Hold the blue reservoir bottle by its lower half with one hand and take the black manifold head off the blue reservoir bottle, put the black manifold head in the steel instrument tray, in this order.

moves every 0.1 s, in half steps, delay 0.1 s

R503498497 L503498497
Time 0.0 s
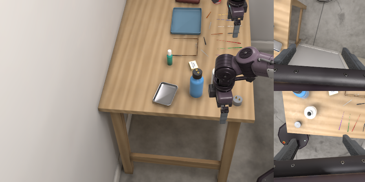C552 R581781549500600500497500600110e656698541 L552776438500600500503500400110e622690391

R497494494501500501500 L503500506504494502500
R488490490501502504500 L505504520508486503500
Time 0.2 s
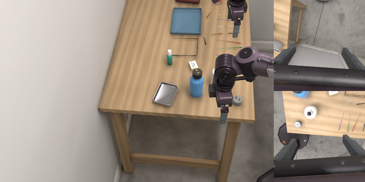C552 R581781549500600500497500600110e656698541 L552776438500600500503500400110e622690391

R475484482503502506500 L506510538518474505500
R463478475501504507500 L507514557527460505500
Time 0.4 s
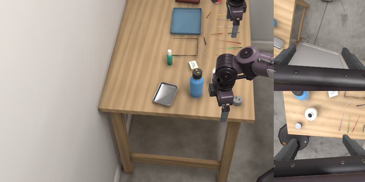C552 R578779547498600501498499600110e655698541 L553777443498600507514507401110e620691388

R453472467504506510500 L506516574537446504500
R444468464504506513500 L506520588545438501500
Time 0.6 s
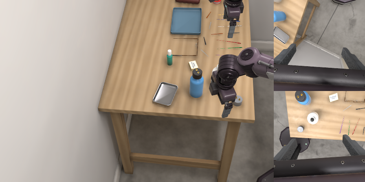C552 R572776544494600502501498600110e652697539 L553779452493598519533520408110e616693383

R443468463504506513500 L506522594551434496500
R446470466504506516500 L506522594553434492500
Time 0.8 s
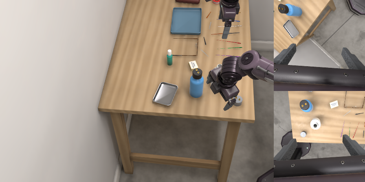C552 R567773541491600503502497600110e651696539 L553781459489595531549532419110e613695380

R449474469504506516500 L504524592556438486500
R451476472502506514500e472504496 L504524589559442480500
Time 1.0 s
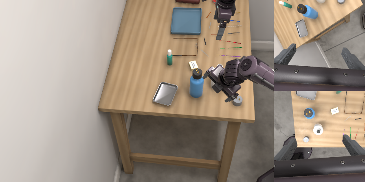C552 R561771537485599505505495600110e649696537 L553784470483587546568544442110e607701375

R454480472502506514500e472508502 L500522585560444476500
R458482473504506516500e477504499 L500524582560448471500
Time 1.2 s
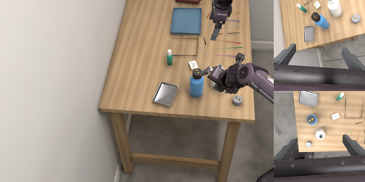C552 R554768534479598507508495600110e645696537 L553787482477574563585547476110e599714371

R463484475504506516500e482502495 L501524579562454466500
R467486476502506514500e480506497 L501526576565458464500
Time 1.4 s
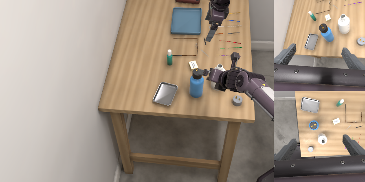C552 R551767532475596509510494599110e644696537 L553790489474565571591541496110e596719370

R471488481504504513500e481510504 L498524568562464464500
R478492485502504511500e484512507 L498520557553474466500
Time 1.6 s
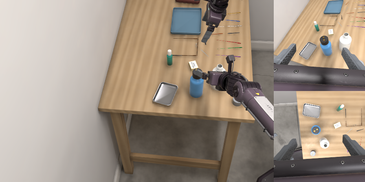C552 R547765529470595510513494599110e643697537 L552793497470551581595526519110e592731370

R486496488501504510500e489510505 L500514541542482474500
R492498491501502507500 L501512527530488482500
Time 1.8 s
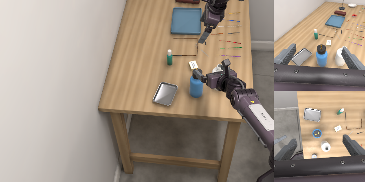C552 R544765528466593512515493599110e641698538 L551795504467537587594507532110e589747372

R497496494 L502504514519494491500
hold
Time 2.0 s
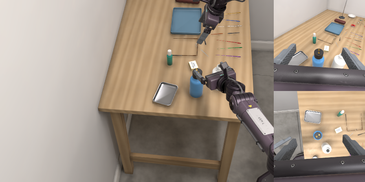C552 R543765528465593512515493599110e641698538 L551796506467532589594501535110e589750372

hold
L503500497500500500500
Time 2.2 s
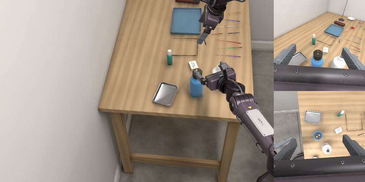C552 R543765527465593512515493599110e641698538 L551796506466531589594500535110e589752372

hold
hold
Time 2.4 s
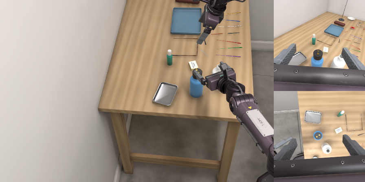C552 R543765527465593512515493599110e641698538 L551796506466531589594500535110e589752372

hold
R506496497 L506496497
hold
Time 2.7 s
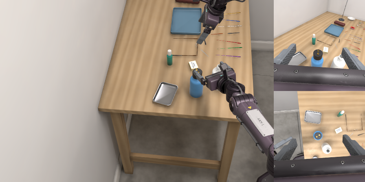C552 R543765527465593512515493599110e641698538 L551796506466531589594500535110e589752372

hold
hold
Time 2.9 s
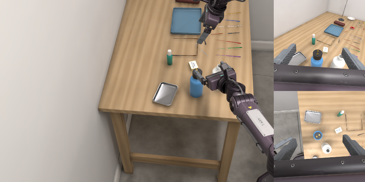C552 R543765527465593512515493599110e641698538 L552796506466531589594500535110e589752372

hold
R503502497 L501500499
R503510497e493512498 L503508497e500510506
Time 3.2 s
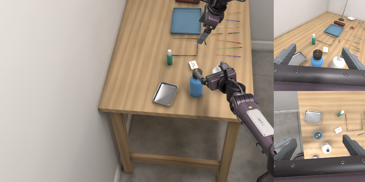C552 R543765527465593512515493599110e641698538 L551796506466531589594500535110e589752372

R503520497e493524498 L503520497e500522503
R503530497e494534497 L503530497e500534503
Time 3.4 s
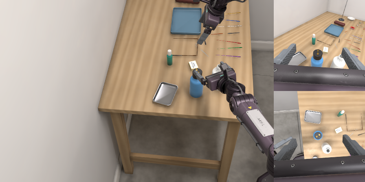C552 R543767527465593512515493599110e641701538 L551798506466531589594500535110e589754372

R503538497e494540497 L501538499e500542503
R503546497e494544500 L501548499e500548506
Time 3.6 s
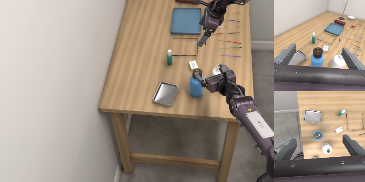C552 R543769527465593512515493599110e641703538 L551801506466531589594500535110e589756372

R503548497e493544501 L504548499e500550506
R503542497e494542500 L504542499e500546503
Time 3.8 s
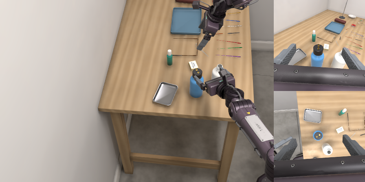C552 R543775527465593512515493599110e641708538 L551806506466531589594500535110e589761372

R503538497e493542498 L503538497e500542503
R503538497e494540497 L503538497e500542503
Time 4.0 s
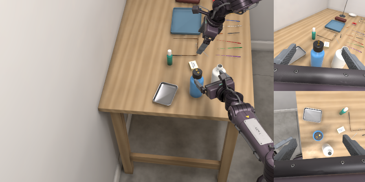C552 R543780527465593512515493599110e641713538 L551811506467531589594500535110e589766373

R503540497e494540497 L503538497e500542503
R503540497e493542498 L501540499e500544503
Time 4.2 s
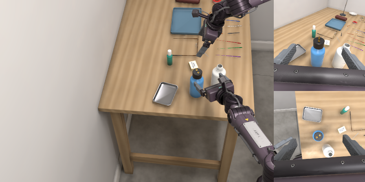C552 R543785527465593512515493599110e641717538 L552816506466531589594500535110e589771372

R503536497e493542498 L501538499e500542503
R503536497e494540497 L503538497e500542503
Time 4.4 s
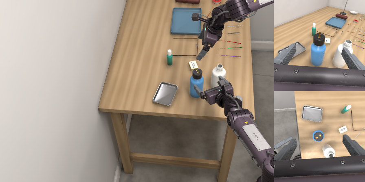C552 R543789527465593512515493599110e641722538 L551820506466531589594500535110e589775373

R503538497e494540497 L503538497e500542503
R503538497e494542497 L503538497e500542503
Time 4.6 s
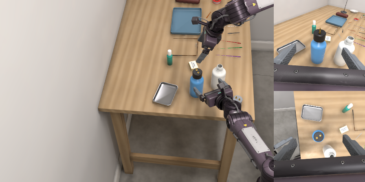C552 R543794527465593512515493599110e641726538 L551825506467531589594500535110e589780373

R501540499e494544500 L501540499e500544503
R503538500e496542498 L501538499e500544503
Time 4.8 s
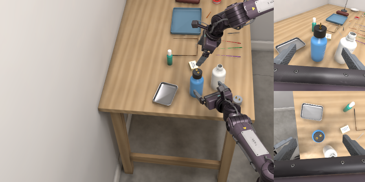C552 R543798527465593512515493599110e641731538 L552829506466531589594500535110e589784373

R503540500e496540498 L501540499e500544503
R503538497e494540497 L503538497e500542503
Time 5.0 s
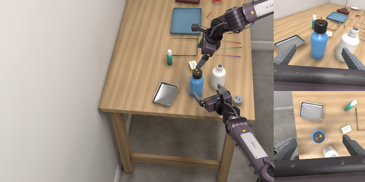C552 R543803527465593512515493599110e641736538 L551834506466531589594500535110e589789373

R503540497e493542498 L503538497e500542503
R503536497e494540497 L503536497e500540503
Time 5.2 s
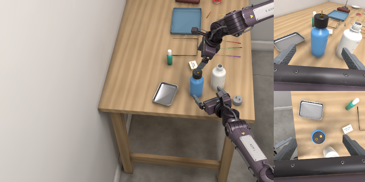C552 R543808527465593512515493599110e641740538 L552839506467531589594500535110e589794373

R503528497e496538496 L501530499e500538503
R503518497e496528496 L501518499e500528500
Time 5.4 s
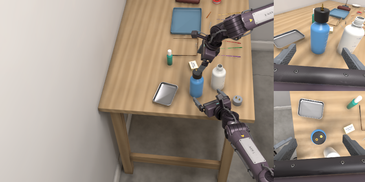C552 R543812527465593512515493599110e641745538 L552843506466531589594500535110e589798373

Re496512496 L503506497
hold
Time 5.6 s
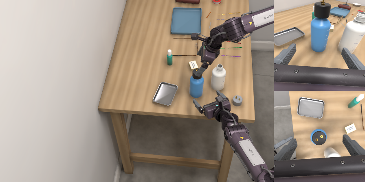C552 R543814527465593512515493599110e641748538 L551846506466531589594500535110e589801372

hold
R501500499
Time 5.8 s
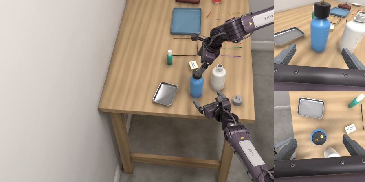C552 R544814527465593512515493599110e641748538 L552846506466531589594500535110e589801372

hold
R501500499500502500460 L501500499
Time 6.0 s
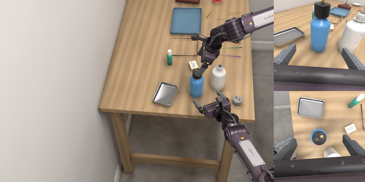C552 R543814527465593512515493599110e641748538 L552846506466531589594500535110e589801372

R501504499497502497460 L498502507
R501512499496504493460 L494508517500500500470
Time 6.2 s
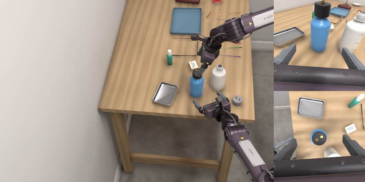C552 R543815527465593512516494598110e641748538 L551846506466531589594500535110e589802373

R501528501492506483500 L488518536
R500542500488508473464 L479528553
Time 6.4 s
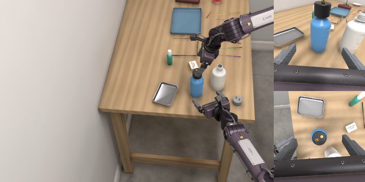C552 R543817527469595510518495598093e637748536 L550847509467531589594500535110e589803377

R500548500488508470500 L476532562
R501548499490504469500 L477530560
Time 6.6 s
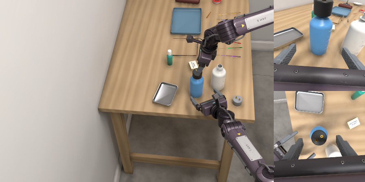C552 R543821528478597507520497598071e634748534 L548850514467531589594500535105e589805381

R503542497491502473500 L481528556
R503536497492500480500 L483526552
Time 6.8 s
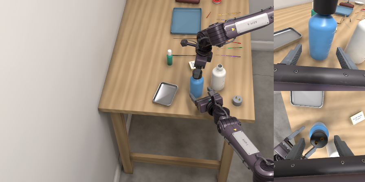C552 R543827528493600503521499598064e623750529 L544854523467531589594500535080e592810394

R503524497496500490500 L488518539
R503514497499500496500 L492512524
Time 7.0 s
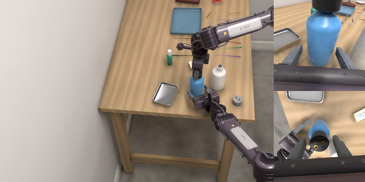C552 R543831528498600501521500598064e621751527 L543857527467531589594500535080e593812398

L497506508
R503500497
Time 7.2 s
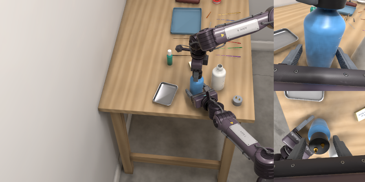C552 R543833528500600500521500598064e620752527 L542859531467531589594500535080e596814403

hold
R503498500501500501460 L503498497500500500460
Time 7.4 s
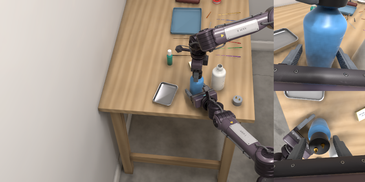C552 R543833528500600500521500598064e620752527 L541859531467531589594500535080e596814403

R503498500500500500460 L503498500500500500460
R503498497500500500460 L503496500501500501460
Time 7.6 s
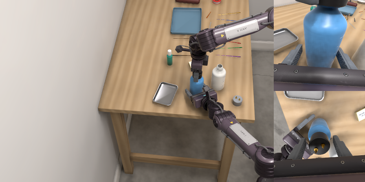C552 R543833528500600500521500598064e620752527 L541859531467531589594500535080e596814403

L503498497
L502498496500500500460
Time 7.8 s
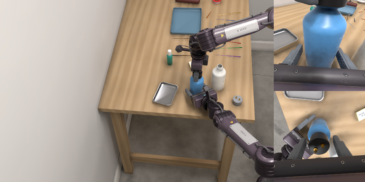C552 R543833528500600500521500598058e620752527 L541859531466531589594500535065e596814403

R503498497500500500460 L502498496500500500490
R503498500500500500490 L502498496500500500490
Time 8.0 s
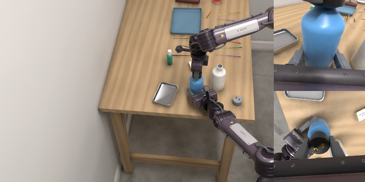C552 R543833527500600500521500598044e620752527 L542859531467531589594500535062e596814403

R503498500500500500490 L502498496500500500490
R503498500500500500490
